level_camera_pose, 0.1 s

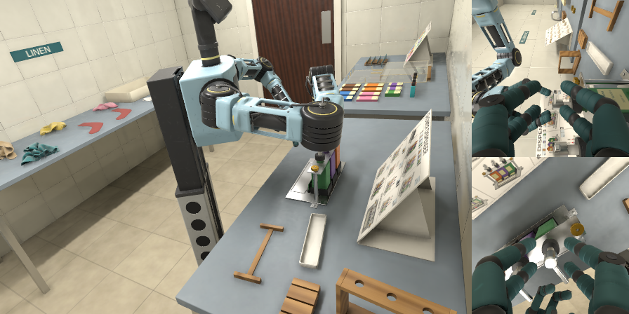R 221 468 919, 0 100 0, -90 -1 -45, 34, tips 19 -25 131, 19 25 131, -19 26 131, -19 -26 131. L 162 480 1004, -4 0 -100, 1 100 0, 24, tips 19 20 131, 19 -20 130, -19 -20 131, -19 20 131. Base. Camera 686, -8 46 89, 99 17 0
R555617480500600500410499455034t500500500i500500500m500500500r500500500 L541620501496500400501600500024t500500500i500500500m500500500r500500500 B500500500

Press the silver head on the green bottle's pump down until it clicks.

R555618480499600500412499453032t500501500i500499500m500499500r500501500 Lt500501500i500499500
